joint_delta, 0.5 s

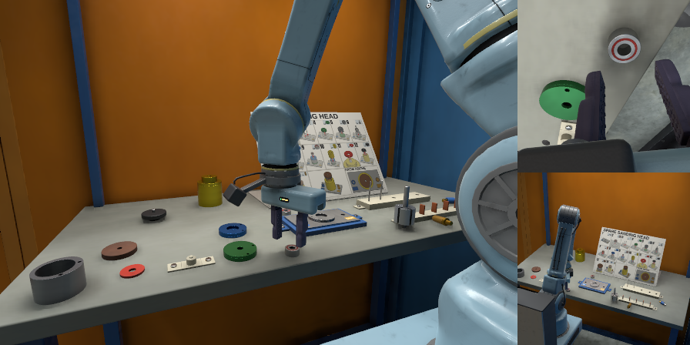R joints 2 25 22 140 -34 22 99, 374 91 40, 0 0 -100, -87 -50 0, 38. Torso joints 520. Camera -29 265 229, 93 -31 -18, -32 -95 -1

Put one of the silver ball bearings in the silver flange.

R483526454511478451523500
